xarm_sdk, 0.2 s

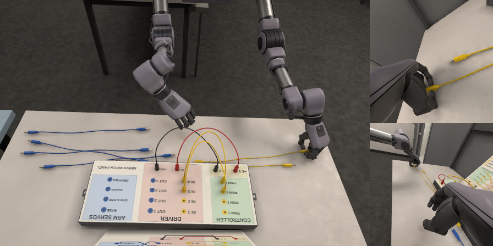R 673 -88 108, -21 22 -95, 66 75 3, 31, tips 15 24 124, 23 70 125, 5 70 125, -13 71 122, -33 71 109. L 747 390 0, 1 0 -100, -92 -40 -1, 2, tips 16 -34 109, 22 -58 110, 5 -43 74, -11 -40 66, -27 -38 60. Base. Camera 1268 -113 839, -61 3 -79, -1 100 4
right.set_servo_cartesian([673.5, -88.0, 108.0, 178.4, -17.3, 138.9])
right.set_gripper_position(272)
right.move_thumb(14.9, 24.2, 124.0)
right.move_index(22.5, 70.0, 125.3)
right.move_middle(5.0, 69.9, 125.0)
right.move_ring(-12.9, 70.6, 121.5)
right.move_little(-33.1, 70.9, 109.1)
left.set_servo_cartesian([746.6, 390.0, -0.5, -179.7, -0.2, -66.5])
left.set_gripper_position(20)
left.move_thumb(15.5, -33.5, 109.0)
left.move_index(21.9, -58.3, 109.8)
left.move_middle(5.0, -43.2, 74.1)
left.move_ring(-11.3, -39.9, 65.9)
left.move_little(-27.0, -37.6, 59.7)
base.move(0.0, 0.0, 0.0)

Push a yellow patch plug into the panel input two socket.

right.set_servo_cartesian([673.4, -88.0, 107.9, 178.4, -17.3, 138.9])
right.set_gripper_position(274)
right.move_thumb(15.0, 24.0, 124.0)
right.move_index(22.1, 70.2, 125.2)
right.move_middle(5.0, 69.9, 124.9)
right.move_ring(-13.3, 70.6, 121.5)
right.move_little(-32.9, 71.4, 109.1)
left.set_servo_cartesian([746.4, 390.1, -0.6, -179.7, -0.2, -66.5])
left.set_gripper_position(3)
left.move_thumb(17.6, -45.5, 101.9)
left.move_index(20.9, -44.9, 101.7)
left.move_middle(5.0, -43.2, 71.1)
left.move_ring(-11.3, -39.9, 63.0)
left.move_little(-27.0, -37.6, 56.7)
base.move(0.2, 0.0, 0.0)
